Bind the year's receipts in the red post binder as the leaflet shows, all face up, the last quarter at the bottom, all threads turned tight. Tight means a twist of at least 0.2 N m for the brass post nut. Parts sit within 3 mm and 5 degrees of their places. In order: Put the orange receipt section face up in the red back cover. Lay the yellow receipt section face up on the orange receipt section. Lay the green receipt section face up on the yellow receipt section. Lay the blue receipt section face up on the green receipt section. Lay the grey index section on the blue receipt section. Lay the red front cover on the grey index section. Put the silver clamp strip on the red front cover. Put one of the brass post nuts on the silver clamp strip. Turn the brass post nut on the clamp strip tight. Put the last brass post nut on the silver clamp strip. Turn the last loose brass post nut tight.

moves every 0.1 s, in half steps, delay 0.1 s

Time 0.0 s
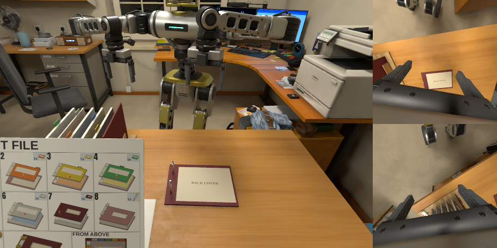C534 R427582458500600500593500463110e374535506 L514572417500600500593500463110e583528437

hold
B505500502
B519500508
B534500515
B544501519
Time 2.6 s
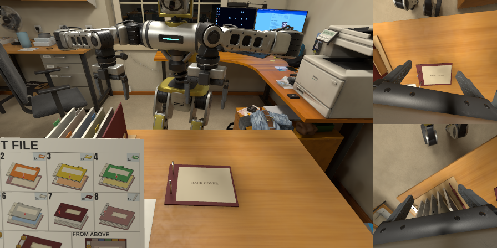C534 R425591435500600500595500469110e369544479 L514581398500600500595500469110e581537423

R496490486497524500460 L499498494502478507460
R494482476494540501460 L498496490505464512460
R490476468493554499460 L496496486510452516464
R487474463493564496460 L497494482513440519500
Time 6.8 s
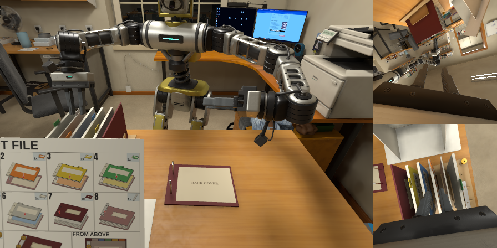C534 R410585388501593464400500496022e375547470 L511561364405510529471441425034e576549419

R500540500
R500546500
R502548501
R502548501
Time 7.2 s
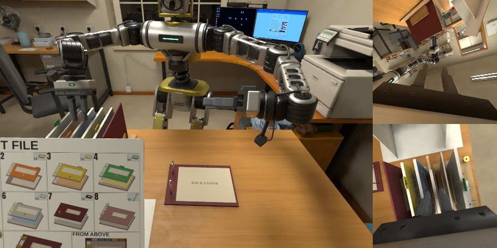C534 R410594388501593464400500496022e375551471 L511561364405510529470441425034e576549419

R500542500
R498532499502500501478
R500518500
hold
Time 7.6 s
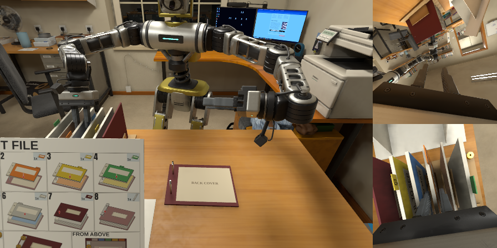C534 R410601388501593464400500496008e375553471 L511561364405511529470441425034e576549419

hold
R499502502
R499486502
R500464500
R501428498
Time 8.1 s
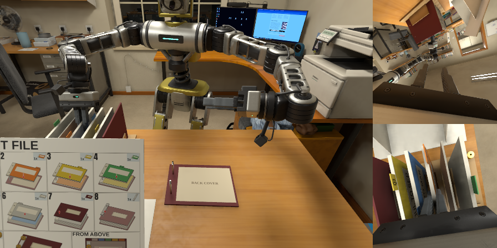C534 R410600389501594465400499496008e375552471 L511562364405511529470441425034e576549419

R502404501
R502390501e502446491
R501386498e508442491
R507386498500498500500 Le500492500
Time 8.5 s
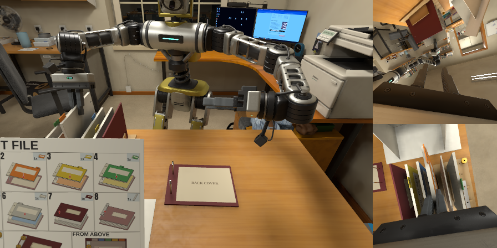C534 R410579389501594465400499496008e376542469 L511561364405510529470441425034e576549419

R520390498497492503500
R546406494494480511500
R576430493492468516500
R600458489489460519500 L500500500
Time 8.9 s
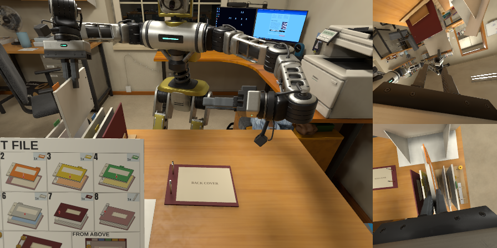C534 R417558388500593462401494486008e382532464 L511561364405511529470441425034e576548419

R608480489489456522500
R611492488490454525500
R614494488488454527500
R612492487488454527500
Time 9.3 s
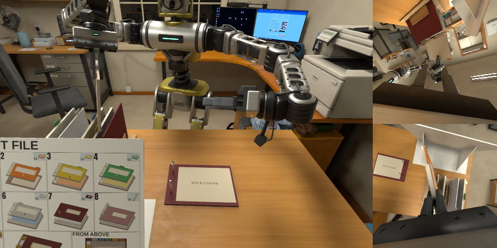C534 R440554386498589455414476456008e393527456 L511561364405511529470441425034e576548419

R614492488490454528500
R613494490490456528500
R611492488489458529500
R605492489490460531500
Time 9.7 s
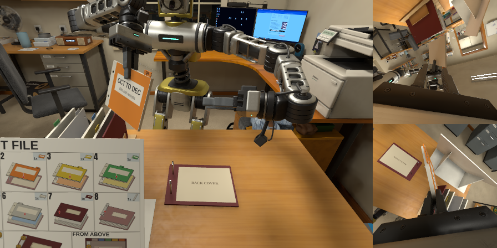C534 R465553384496585447440456434008e410523449 L511561364405511529470441425034e576548419

R600492489491462529500
R579494493494470523500
R554494495496480515500
R525496498496490507500
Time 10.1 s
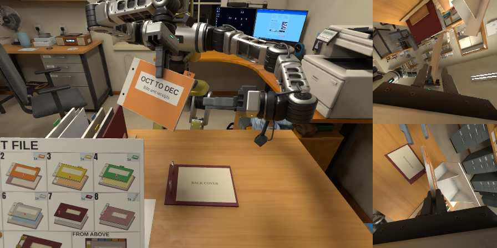C534 R484551382494581441467443425008e425520447 L511561364405510529471441425034e576548419

hold
hold
hold
hold
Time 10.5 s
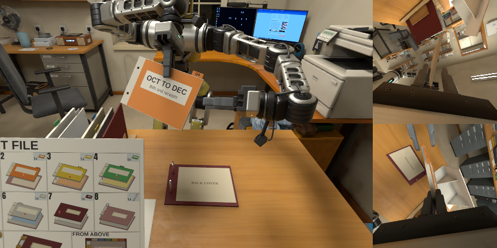C534 R486551382494580440471441425008e426520447 L511561364405511529470441425034e576548419

L489500504
L475502508
L461502512
L453504516
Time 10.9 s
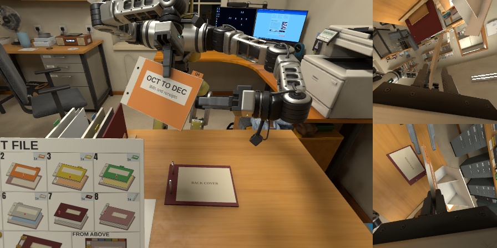C534 R486551382494580440470441425008e425520447 L506562366405510529470441425034e576548419

L449504517
L450504516
L459502512
L468502510501500498466
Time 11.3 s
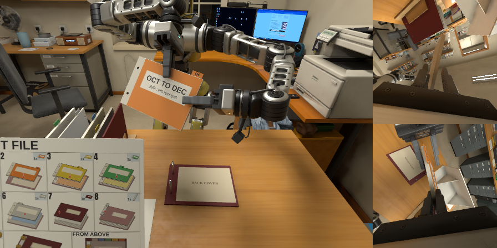C534 R485551382494580440470441425008e425520447 L496562369405510529470441425034e576548419

L483502504
hold
R502500501 L500500500
R502500501500500500516
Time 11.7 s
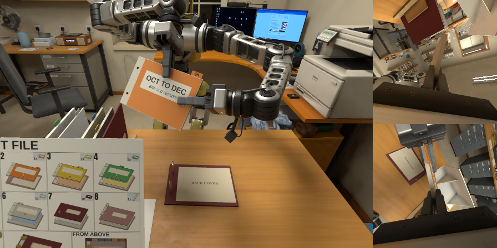C534 R485551382494580440470441425008e425520447 L494563369405511529470442425007e575548419

hold
hold
hold
hold
R501490508
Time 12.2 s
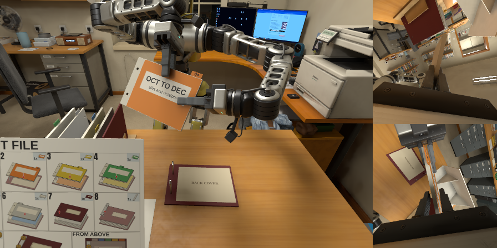C534 R485551382494580440470441425024e426520447 L494563369405512529470442425007e576548419

R502476517
R504460529
R504448539 L503500500499498502500
R505442544 L511512496491494505500
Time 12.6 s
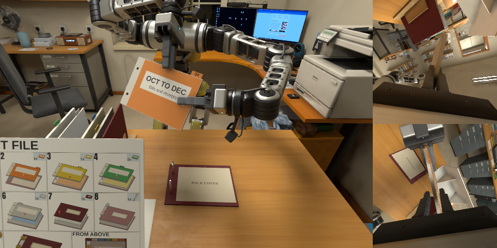C534 R486544387494580440470441425024e425515449 L494563369405511529470441425007e576548419

R504444542 L523526491481490507500
R505456535 L540546484467482509500
R502468523 L555562475454476511500
R501484511 L566576471445472509500
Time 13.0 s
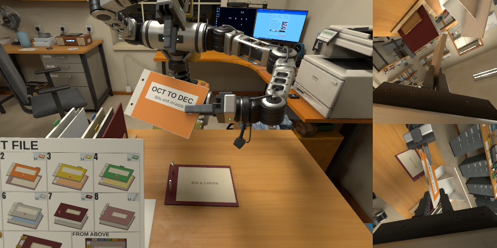C534 R487534395494580440470441425024e425510451 L502572366402511514482424438007e583553424

R500496503 L571580471440470507500
L574582470438468503500
L572582469440468500500
L566580471446472497500
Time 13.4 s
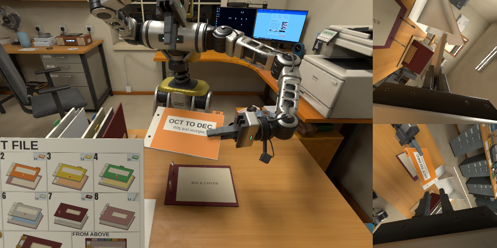C534 R487533395494580440470441425024e425509452 L517590360401510486494404474007e591560432

L556576476453476494500e507526516
L540570484467484496500
L523564491480490496500
L508556496
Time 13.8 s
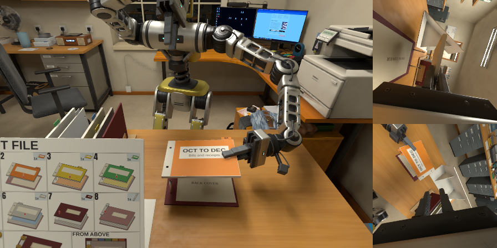C534 R487533395494580440470441425024e425509452 L526605356405508471492400499007e590566434

L503544500497498500500
L500524500
hold
L500498500500500500500
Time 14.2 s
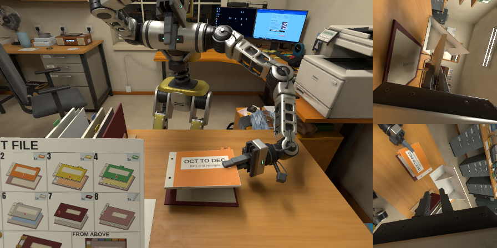C534 R487533395494580440470441425024e425509452 L527611356405508470491400500007e588570433

hold
hold
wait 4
L500496503
L500496503500500503500
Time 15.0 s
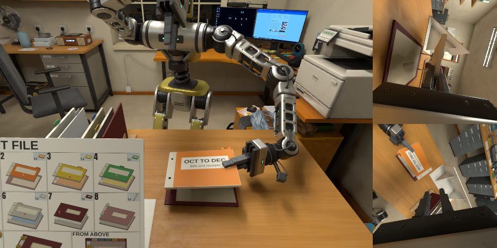C534 R487533395494580440470441425024e425509452 L527611356405509470491400500007e588569434

L500502503
L499508502
L499510502
L500510500
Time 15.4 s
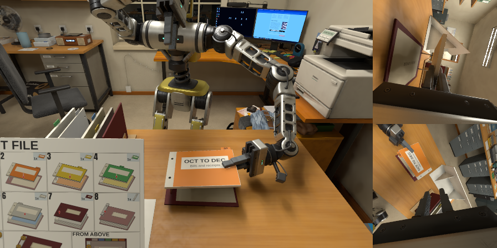C534 R487533395494580440470441425024e425509452 L527612356405508470492400500007e588570434

L500512500
L500512500
hold
hold
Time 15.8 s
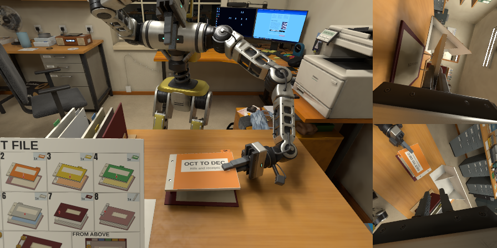C534 R487533395494580440470441425024e425509452 L527615356405508470491400500007e587571433

hold
R487512500502506494500 L500506500500500497500
R470526499503514487500 L500516500498500493500
R447544495505522481500 L497520500498500490500
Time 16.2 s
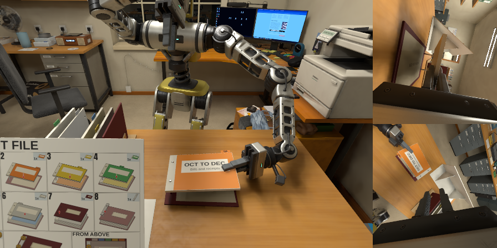C534 R484536395495581441464444426024e422511451 L527616356405511470489401501007e586572433

R433558493506530477500 L497520500500500490540
R423568493507538472500 L497510500501500496540
R418570492509540471500 L502504501500500500540
R415572492509542471500 L518500500500500500520
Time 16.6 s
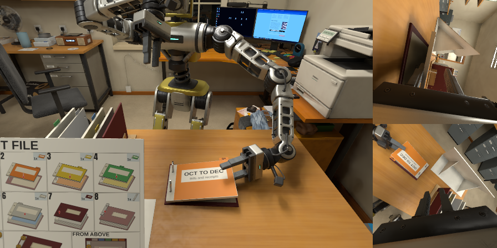C534 R468550393496585447436457436024e407521451 L526619356406515470484401501052e586572433

R416574495510542472500 L537500499
R417574493510542472500 L552500499
R417572493510544475500 L558500499
R417572493510544475500 L555500499
